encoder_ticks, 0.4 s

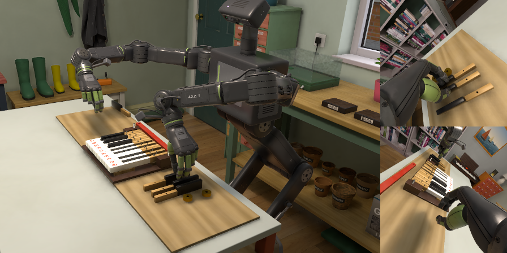R joints 90 52 -86 65 136 -78 -73, 541 -238 119, 1 20 -98, 11 97 20, 19, tips 15 30 124, 24 63 125, 7 64 125, -10 40 66, -22 39 59. L joints 111 31 -118 97 86 -104 147, 489 267 70, 0 0 -100, -3 -100 0, 13, tips 15 -33 124, 23 -61 126, 6 -61 126, -10 -40 66, -21 -39 60. Torso joints 351. Base. Camera 1068 1142 675, -53 -75 -40, -83 56 4
3070,2635,1071,2791,3595,1163,1213,19,15,30,124,24,63,125,7,64,125,-10,40,66,-22,39,59,3312,2403,704,3149,3026,861,3723,13,15,-33,124,23,-61,126,6,-61,126,-10,-40,66,-21,-39,60,351,0,0,2048

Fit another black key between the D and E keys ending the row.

3070,2635,1071,2791,3595,1163,1213,19,16,30,124,24,63,125,7,63,125,-10,40,66,-21,39,59,3285,2400,701,3144,3013,878,3737,13,15,-33,124,23,-60,125,6,-61,125,-10,-40,67,-21,-39,60,351,0,0,2048
